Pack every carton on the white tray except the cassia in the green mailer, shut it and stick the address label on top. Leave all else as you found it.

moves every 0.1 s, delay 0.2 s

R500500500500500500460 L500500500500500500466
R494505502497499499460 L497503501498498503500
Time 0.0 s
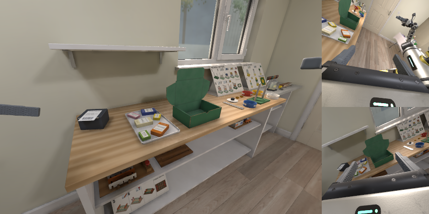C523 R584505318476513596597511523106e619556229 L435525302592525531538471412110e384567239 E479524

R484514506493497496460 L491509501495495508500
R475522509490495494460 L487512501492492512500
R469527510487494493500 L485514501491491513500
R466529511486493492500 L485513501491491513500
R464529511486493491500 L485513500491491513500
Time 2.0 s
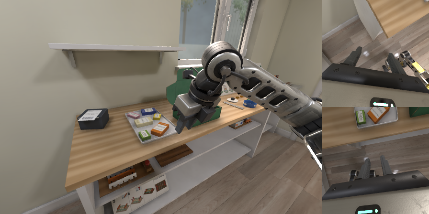C523 R515554332480593532585500553030e590536313 L400554297509593537597500476076e373544222 E479524

hold
hold
R500497500 L500497500
R500490500e499491500 L500490500e501490501
R500482500e500482500 L500482500e500482500
R500477500e500477500 L500477500e500478501
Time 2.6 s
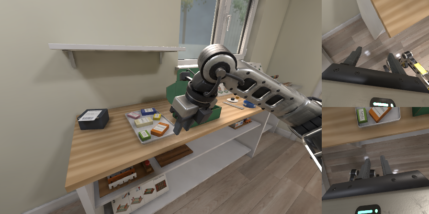C523 R515554332480593532585500553030e590535313 L400553297509593537597500476076e373543222 E479524

R500478500e499480501 L500478500e501479502
R500481500e500481500 L500482500e501480500
R500489500e502485499 L500489500e500485498
hold
hold
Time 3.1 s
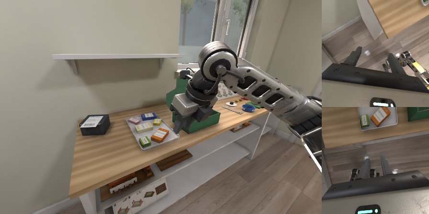C523 R515554332480593532585500553030e590535313 L400554297509593537597500476076e373544222 E479524

hold
hold
hold
B499500497
B495500490
B490500479
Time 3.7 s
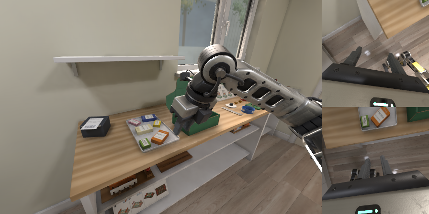C523 R515554332480593532585500553030e590536313 L400554297509593537597500476076e373544222 E479524

R501499499 L501499500 B485500467
B481501456
R502500500 B477501448
L500500500 B473502440
B470502433
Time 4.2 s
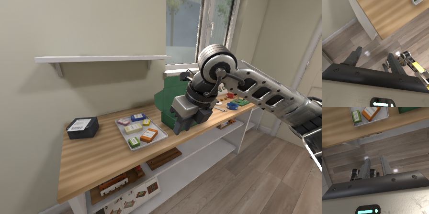C523 R515554332480593532585500553030e591536313 L400554297509593537597500476076e373544222 E479524

B467502428
L500500500 B466502425
B466502423
L500500500 B466503423
R500500500 B466503425
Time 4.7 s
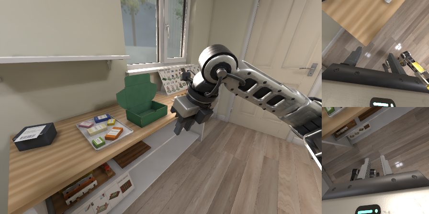C523 R515554332480593532585500553030e594536308 L400554298509593537597500476076e373544224 E479524

B468502428
B471502433
B474502440
B477501449
R499500500 B481500458
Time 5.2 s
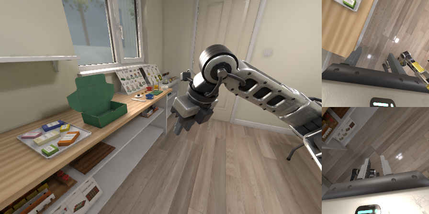C523 R515554332480593532585500553030e593536309 L400554298509593537597500476076e373544224 E479524

B485500467
L499500500 B490500478
R499500500 B495500490
L499500499 B501500494
B508500488
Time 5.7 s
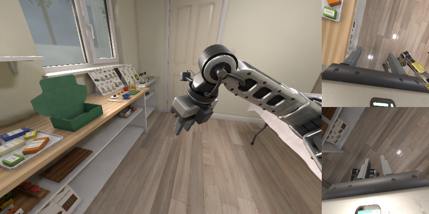C523 R515554332480593532585500553030e591536313 L400554298509593537597500476076e373544222 E479524

R499500501 B514500476
R500501501 L500501502 B520499464
B526499453
L501500502 B531499444
R501500501 B535498437
